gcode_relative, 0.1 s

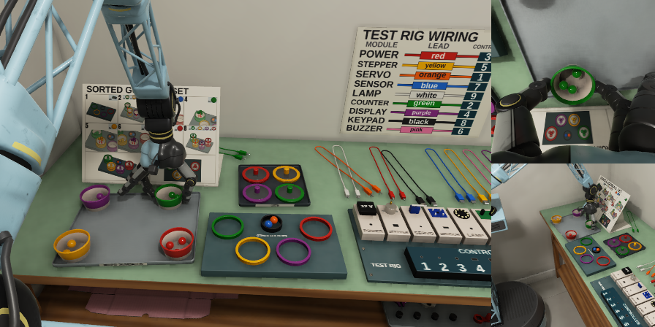R 760 40 42, 1 0 -100, 6 100 0, 73, tips 0 -50 176, 30 123 158, 0 46 178, -30 125 157. Camera -47 -240 679, 84 7 -54, 9 -100 1

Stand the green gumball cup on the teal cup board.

G91 G1 X0.0 Y0.0 Z0.0 A0.0 B0.0 C0.0 S57.0
